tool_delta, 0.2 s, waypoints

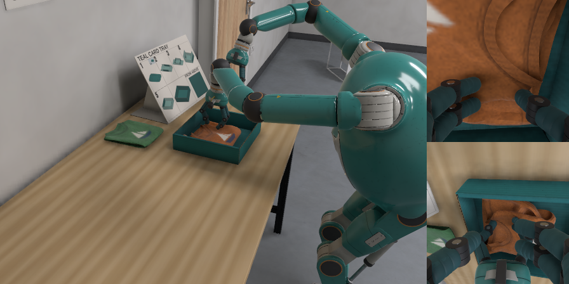R 76 576 1516, -31 91 -28, 91 20 -37, 33, tips 0 -26 146, 12 25 147, -12 25 147. L 23 701 1422, -8 99 11, -92 -11 37, 34, tips 0 26 146, 12 -25 147, -12 -25 147. Base. Camera 1548, 2 48 87, 100 -3 0

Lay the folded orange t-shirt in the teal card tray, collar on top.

R500500500t500499500i500500500m500500500 L499499511500500500501t500501500i500500500m500500500 B500500500
